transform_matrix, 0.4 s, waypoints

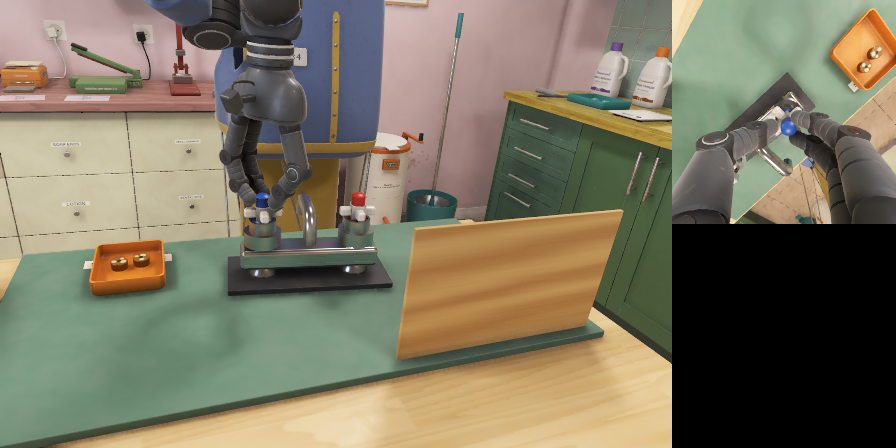R 706 -187 154, -2 -2 -100, -74 -67 3, 14, tips 0 -19 175, 15 18 176, -15 18 177. Base. Camera 1365 -271 410, -88 26 -41, 25 97 6
matrix: 0.667 -0.745 -0.020 0.706 -0.745 -0.667 -0.019 -0.187 0.001 0.028 -1.000 0.154; gripper: 0.014; thumb: 0.000 -0.019 0.175; index: 0.015 0.018 0.176; middle: -0.015 0.018 0.177
base: 0.000 0.000 0.000

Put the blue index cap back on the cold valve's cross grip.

matrix: 0.669 -0.743 -0.019 0.706 -0.744 -0.668 -0.019 -0.187 0.002 0.027 -1.000 0.152; gripper: 0.027; thumb: 0.000 -0.024 0.176; index: 0.015 0.025 0.178; middle: -0.015 0.025 0.178
